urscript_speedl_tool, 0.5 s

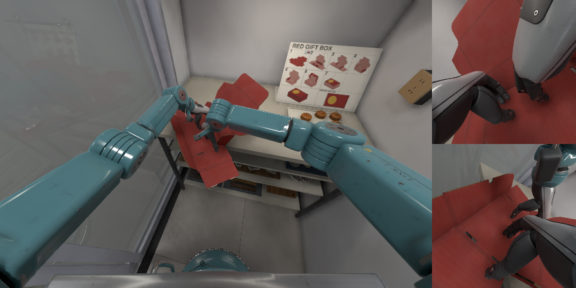R -19 479 406, 14 99 -10, -41 15 90, 82, tips 15 -2 124, 20 94 125, 4 96 125. L -60 486 521, 0 100 0, -75 0 -66, 23, tips 14 -26 125, 21 -64 126, 4 -64 126. Base. Head 0 50. Camera 1304, 0 77 64, 100 0 0

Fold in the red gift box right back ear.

speedl(in_tool([0.000, 0.001, 0.001, 0.00, 0.00, 0.00]), a=5) # right
rq_move(30) # right
set_thumb([0.000, 0.000, 0.000]) # right
set_index([0.001, 0.004, 0.001]) # right
set_middle([0.000, 0.000, 0.000]) # right
speedl(in_tool([-0.008, 0.107, -0.119, -0.33, -0.12, 0.45]), a=5) # left
rq_move(94) # left
set_thumb([0.002, 0.021, -0.002]) # left
set_index([0.000, -0.033, 0.000]) # left
set_middle([0.000, -0.030, 0.000]) # left
set_base([0.000, 0.000, 0.000])
set_head([0.00, 0.00])
